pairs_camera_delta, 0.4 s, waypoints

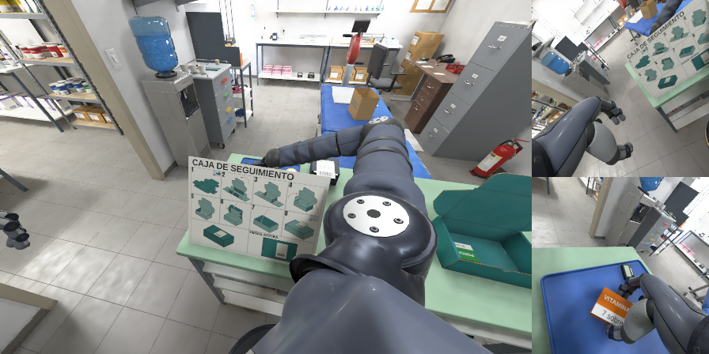R -47 22 819, -11 75 65, -44 -62 65, 53, tips 15 10 125, 24 78 126, 6 79 125, -10 40 66, -21 39 59. L -404 122 270, 0 72 70, -17 69 -71, 42, tips 15 -18 124, 24 -75 125, 7 -75 125, -10 -41 66, -21 -39 60. Base. Head -50 44. Camera 606, 0 -72 -70

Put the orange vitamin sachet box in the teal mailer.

R: position x=+5 y=-30 z=-27 rotation rx=+0.0 ry=+0.0 rz=-0.1 grip=-18 thumb thumb_x=+1 thumb_y=+23 thumb_z=-3 index index_x=-1 index_y=-9 index_z=-1 middle middle_x=+0 middle_y=-11 middle_z=-2 ring ring_x=+0 ring_y=+0 ring_z=-4 little little_x=+1 little_y=+0 little_z=-3 | L: grip=+1 thumb thumb_x=+0 thumb_y=+0 thumb_z=+1 index index_x=+0 index_y=+0 index_z=+0 middle middle_x=+0 middle_y=+0 middle_z=+1 little little_x=-1 little_y=+0 little_z=-1 | head pan=+0.1 tilt=+0.0
